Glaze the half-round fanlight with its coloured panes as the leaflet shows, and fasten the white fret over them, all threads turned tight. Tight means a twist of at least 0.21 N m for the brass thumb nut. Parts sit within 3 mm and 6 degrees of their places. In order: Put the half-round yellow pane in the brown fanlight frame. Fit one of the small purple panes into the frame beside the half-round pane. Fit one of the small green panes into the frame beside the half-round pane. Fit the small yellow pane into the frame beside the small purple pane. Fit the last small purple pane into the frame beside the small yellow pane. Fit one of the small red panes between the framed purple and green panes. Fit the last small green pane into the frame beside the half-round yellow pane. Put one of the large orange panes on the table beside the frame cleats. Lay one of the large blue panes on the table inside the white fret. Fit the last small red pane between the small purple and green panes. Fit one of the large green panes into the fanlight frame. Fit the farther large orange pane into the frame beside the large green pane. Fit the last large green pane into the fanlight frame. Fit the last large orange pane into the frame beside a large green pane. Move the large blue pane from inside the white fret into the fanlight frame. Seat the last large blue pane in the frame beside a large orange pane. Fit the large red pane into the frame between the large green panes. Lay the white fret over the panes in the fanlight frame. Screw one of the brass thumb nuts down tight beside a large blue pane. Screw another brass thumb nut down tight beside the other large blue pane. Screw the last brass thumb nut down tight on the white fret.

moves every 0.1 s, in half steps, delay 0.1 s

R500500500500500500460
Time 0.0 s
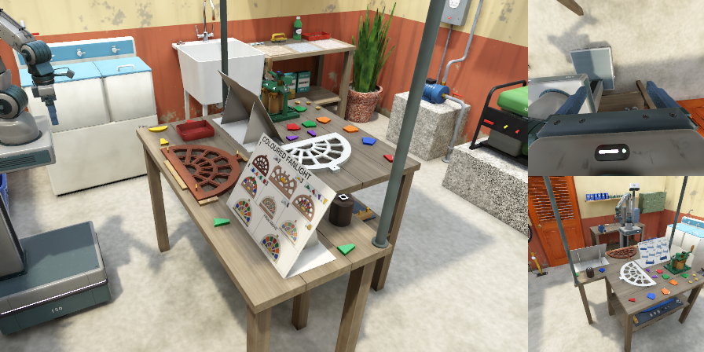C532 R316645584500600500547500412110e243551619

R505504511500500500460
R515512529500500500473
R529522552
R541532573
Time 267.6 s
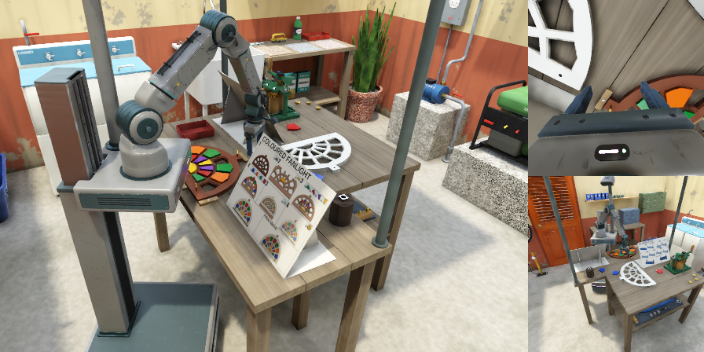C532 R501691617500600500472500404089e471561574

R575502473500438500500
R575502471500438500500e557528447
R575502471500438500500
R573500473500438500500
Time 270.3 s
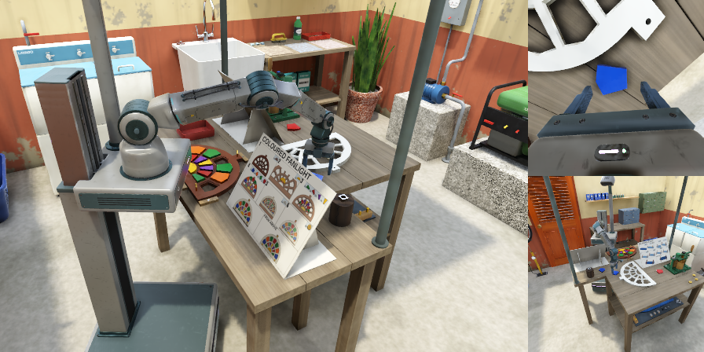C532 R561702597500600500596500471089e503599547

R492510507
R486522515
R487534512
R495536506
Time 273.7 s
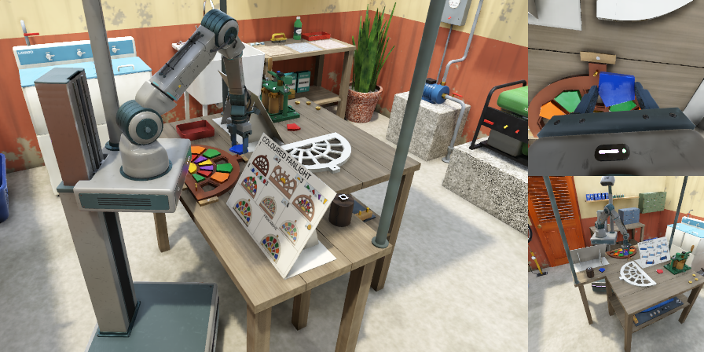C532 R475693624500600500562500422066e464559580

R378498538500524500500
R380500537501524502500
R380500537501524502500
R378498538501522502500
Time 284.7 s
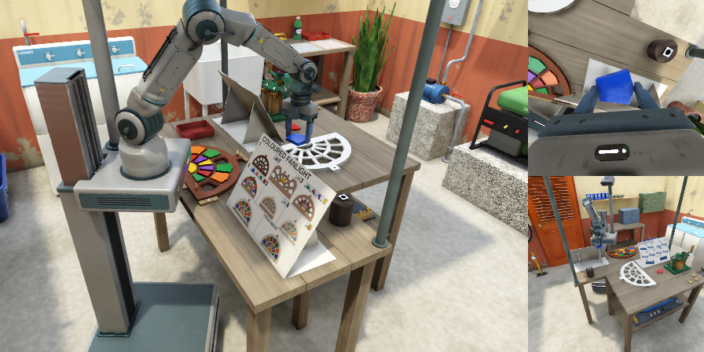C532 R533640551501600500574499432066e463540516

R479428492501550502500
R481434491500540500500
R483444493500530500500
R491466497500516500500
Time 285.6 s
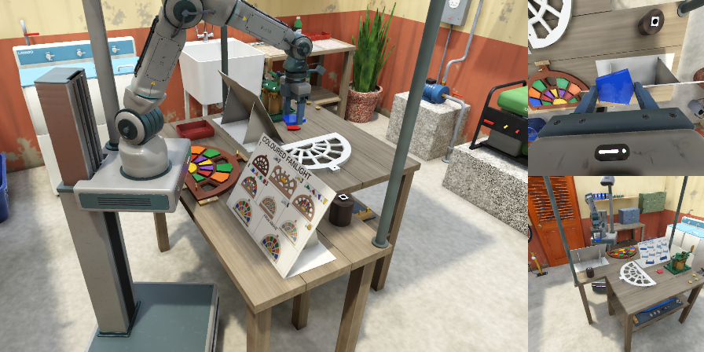C532 R529625550500600500548500412066e453534520

B482500509
B468500517
B457499524
B447498530
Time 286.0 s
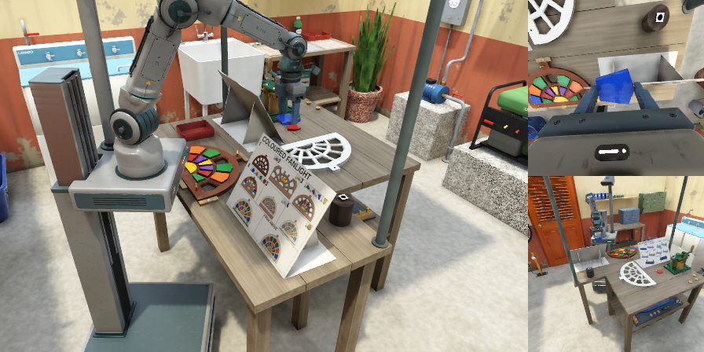C532 R520625553500600500550500414066e442534522

B439498533
R498498501 B434498533
B431498534
B432498536
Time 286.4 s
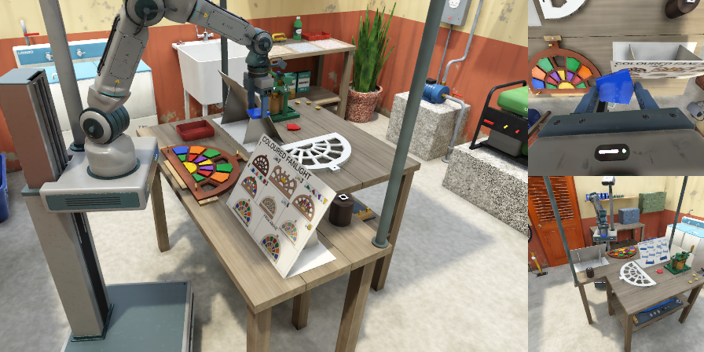C532 R492625563500600500558500419066e417534525

B435498534
B442498530
B450499525
R502500499 B461499519
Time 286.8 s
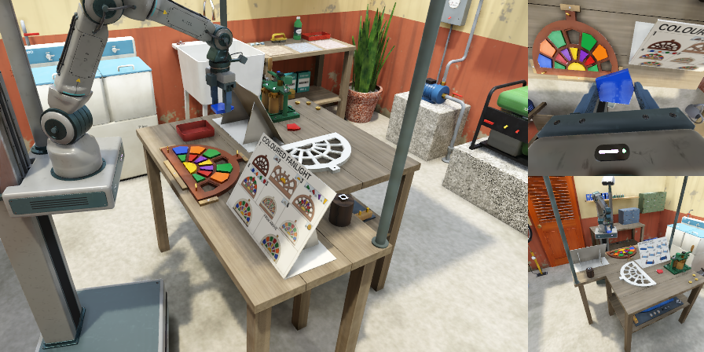C532 R463625571500600500566500425066e393534525

B473499513
R504500499 B486500507
hold
hold
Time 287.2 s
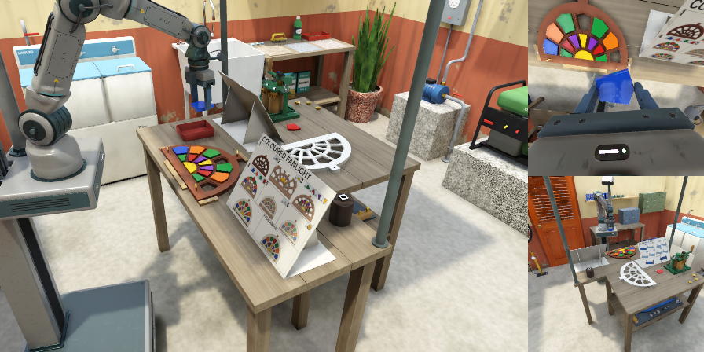C532 R452625573501600500568500427066e385534525

hold
hold
hold
hold
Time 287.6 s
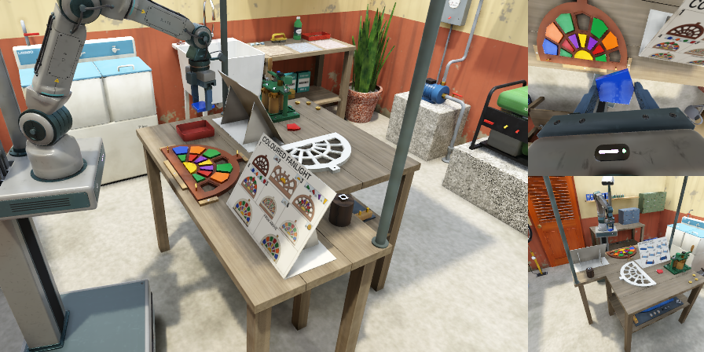C532 R452625573500600500568500427066e386534525

R500520500
R500542500
R502572499
R504592499
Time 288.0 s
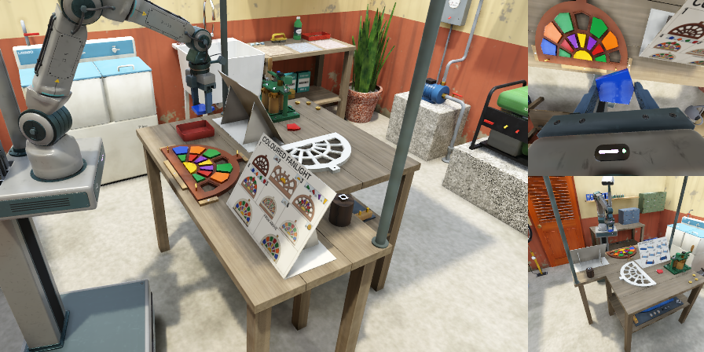C532 R452629573500600500568500427066e387535525

R504610499
R502620501
R502626501
R502626499
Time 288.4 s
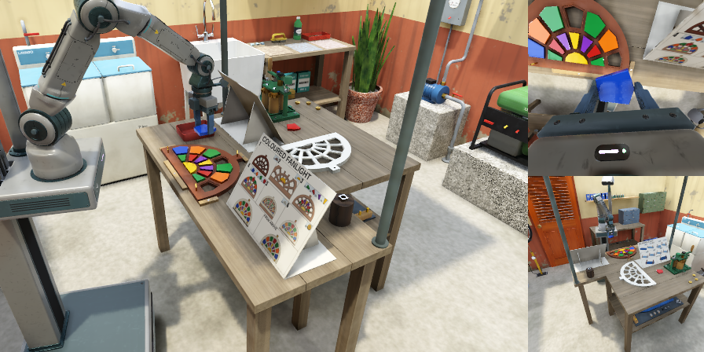C532 R453654573500600500568500427066e400544528

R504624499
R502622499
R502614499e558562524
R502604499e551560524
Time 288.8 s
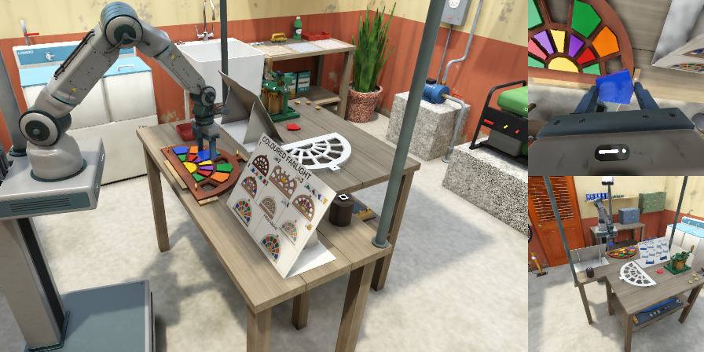C532 R453679573500600500568500427066e413555533

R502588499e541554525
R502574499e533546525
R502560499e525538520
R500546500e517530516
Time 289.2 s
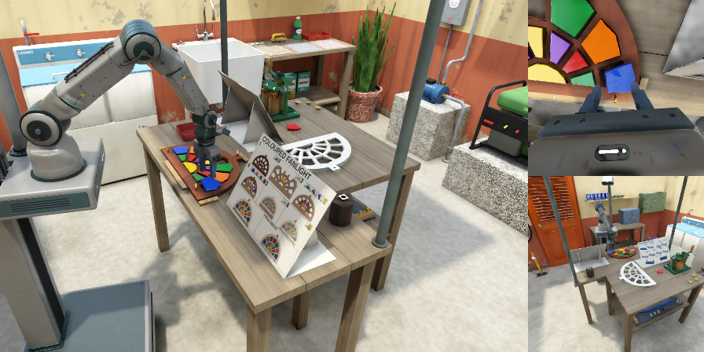C532 R454695573500600500568500427055e419563536

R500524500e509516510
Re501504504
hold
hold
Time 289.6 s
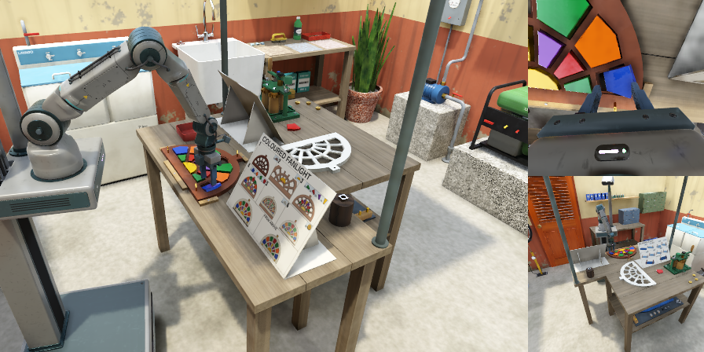C532 R454701573500600500568500427055e422567538

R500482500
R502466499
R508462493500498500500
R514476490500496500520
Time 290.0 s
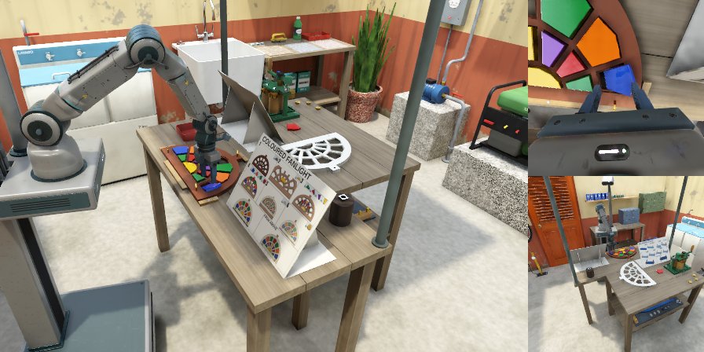C532 R454697573500600500568500427055e420564536

R512504492
R507526496500498500500
R501526498
hold
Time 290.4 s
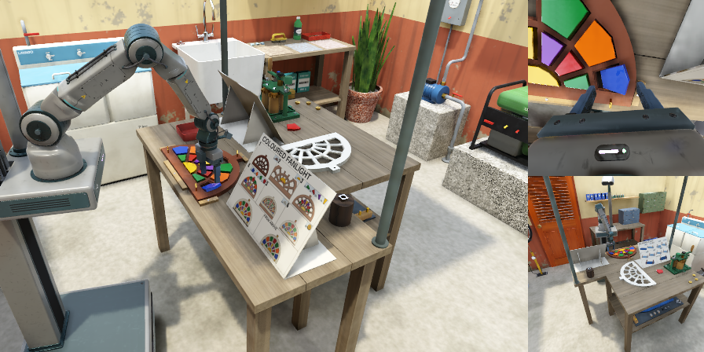C532 R456698571500600500570500428075e421567536

hold
hold
hold
hold
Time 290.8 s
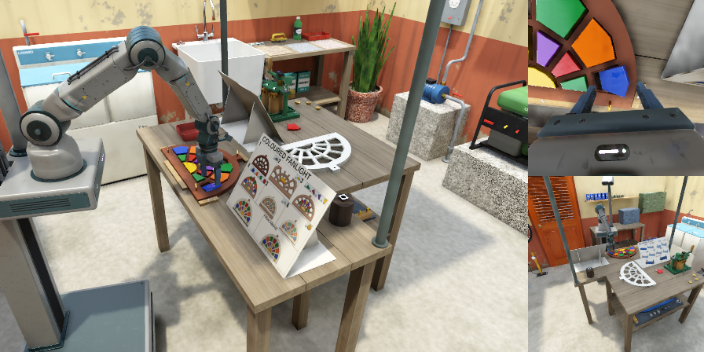C532 R456699571500600500570500428075e421567536

R498514501
R499528502
R499536502
R500534500
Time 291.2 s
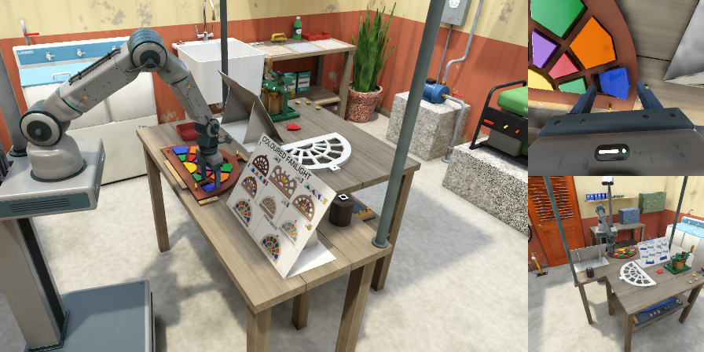C532 R456703572500600500570500428075e423570538

R500526500
R500520500
hold
hold
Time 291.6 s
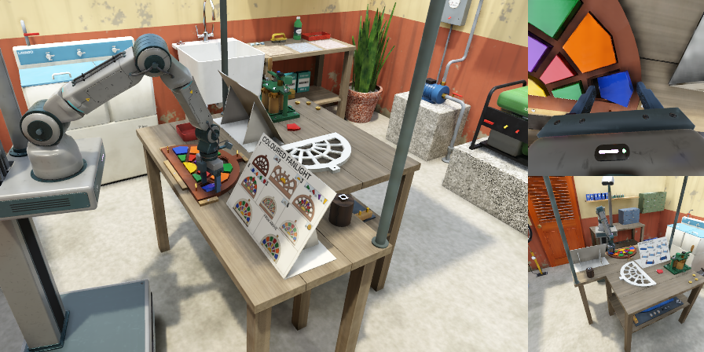C532 R456708572500600500570500428075e425573539

hold
R500500500500500500480
hold
hold
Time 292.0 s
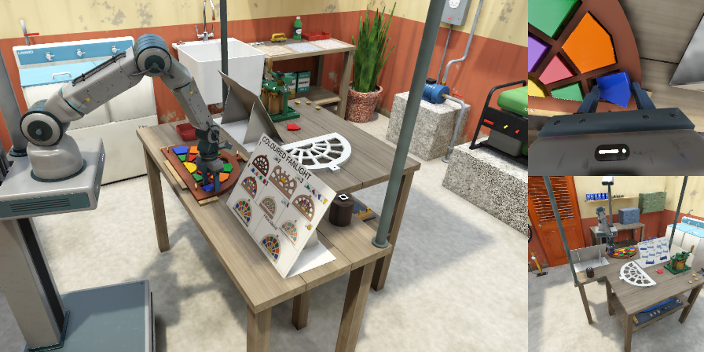C532 R456707571500600500569500428055e425572539

hold
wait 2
R499500502500500500519
hold
hold
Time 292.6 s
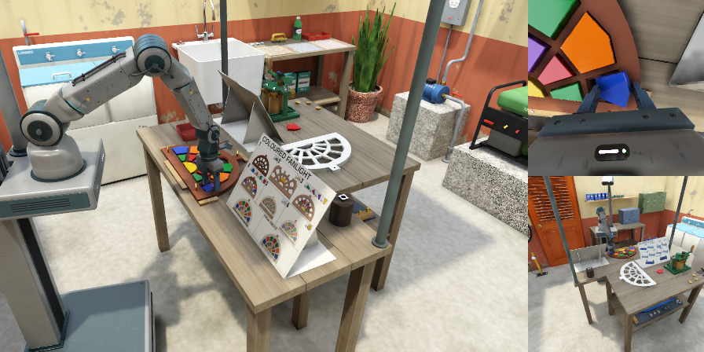C532 R456708571500600500569500428074e425572539

hold
R499490498
R498472501
R498458501
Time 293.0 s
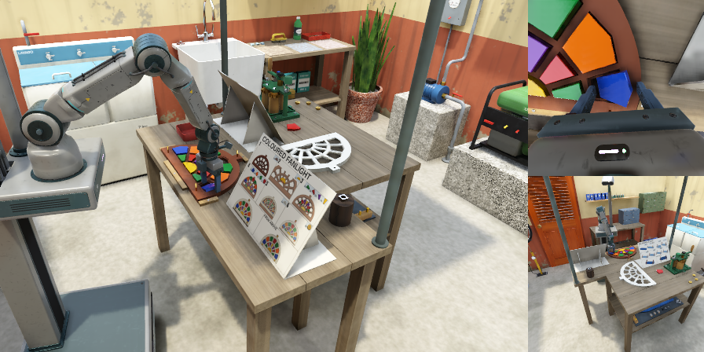C532 R456706572500600500570500428074e424572539

R498456501
R500470500
R500486500
hold
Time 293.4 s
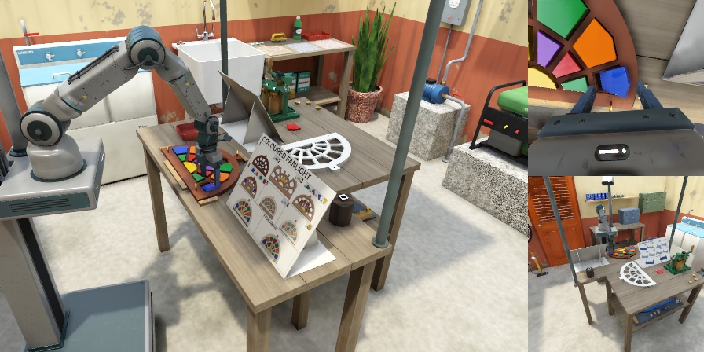C532 R455699572500600500570500428074e421567537

hold
R500514500
R500528500
R500536500
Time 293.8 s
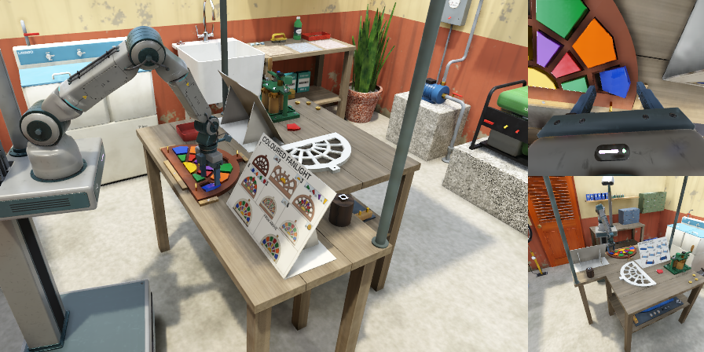C532 R455702572500600500570500428074e422568538

R499534498
R500526500
R500518500
R502508499
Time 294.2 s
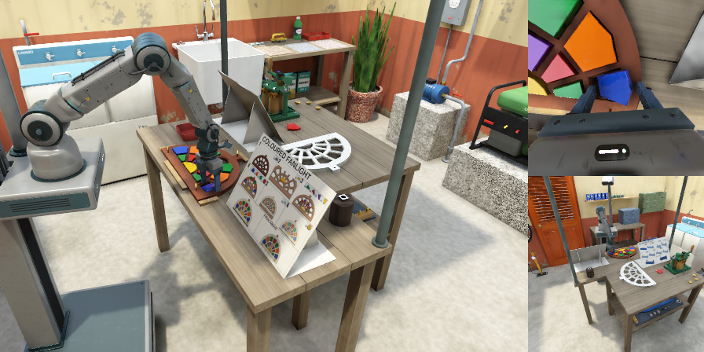C532 R455707572500600500569500428074e424572540

hold
R500500500
R500500500500500500480
hold
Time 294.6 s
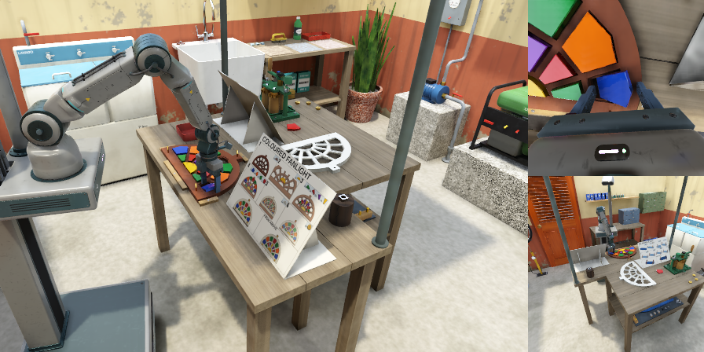C532 R455708572500600500569500428064e424572540

hold
hold
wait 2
R497500503500500500520
hold
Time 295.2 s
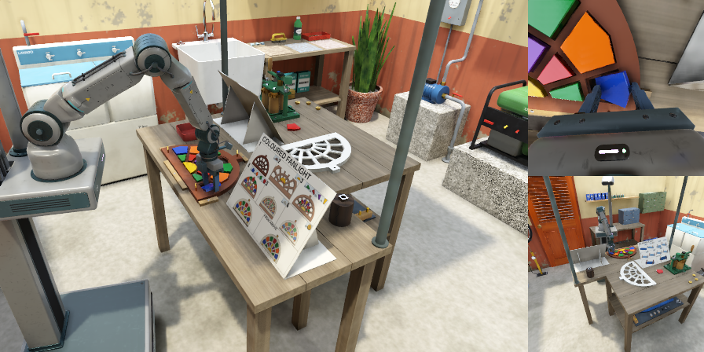C532 R456707571500600500569500428055e424572540

hold
hold
R499490498
R500472500
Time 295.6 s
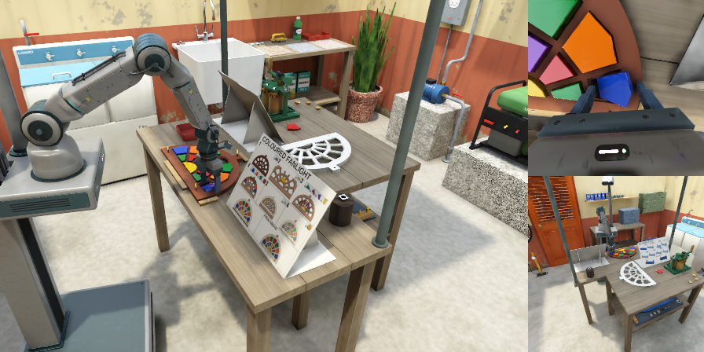C532 R455707572500600500569500428075e424572540

R500458500
R500458500
R500470500
R500486500
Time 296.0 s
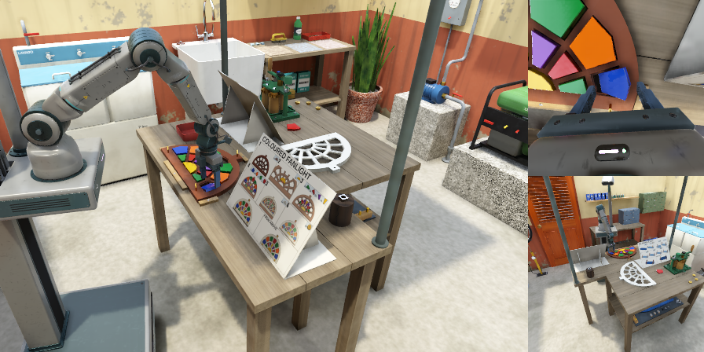C532 R455700572501600500570500428075e421566538

R499496498
hold
hold
R500514500
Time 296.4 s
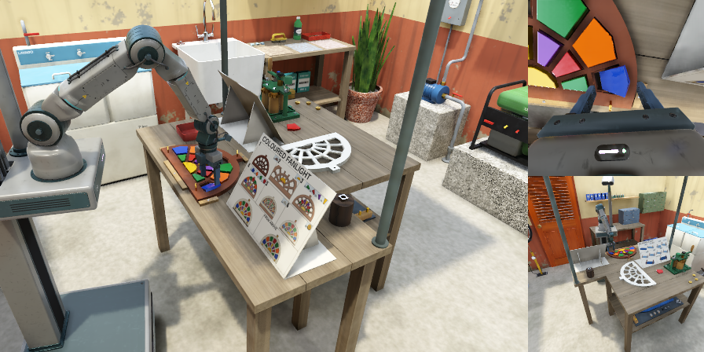C532 R455699572500600500569500428075e421566537

R500528500
R500536500
R498534501
R498526501
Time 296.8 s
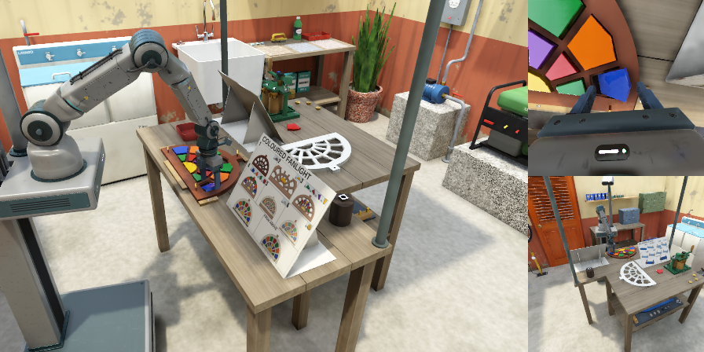C532 R455705571500600500569500428075e423570539

R500520500e511516496
R502510499e508510493
Re503504497
hold
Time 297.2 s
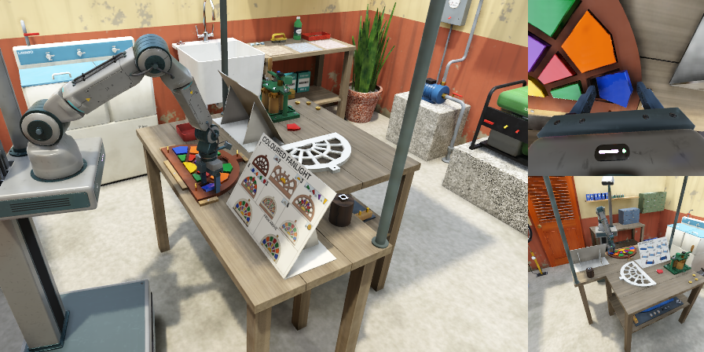C532 R455708571500600500569500428075e425572539

R498500501501500502480
R500500500
hold
hold
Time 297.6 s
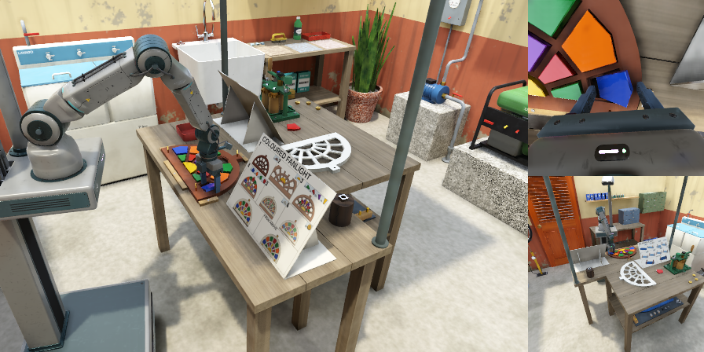C532 R455708571499600500569500428075e425573539

hold
hold
R497500503500500500500
hold
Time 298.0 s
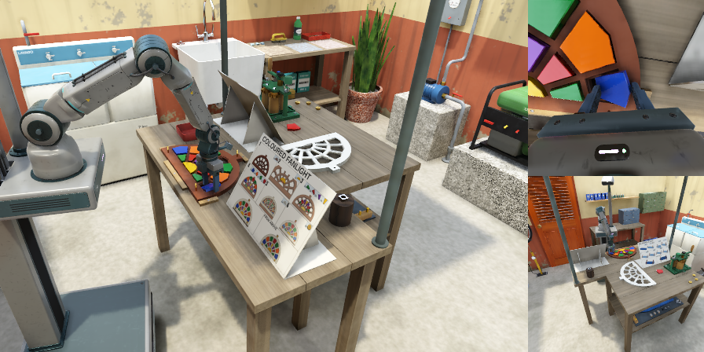C532 R456708571500600500569500428056e425573539

hold
R500500500
hold
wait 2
R498500501500500500519
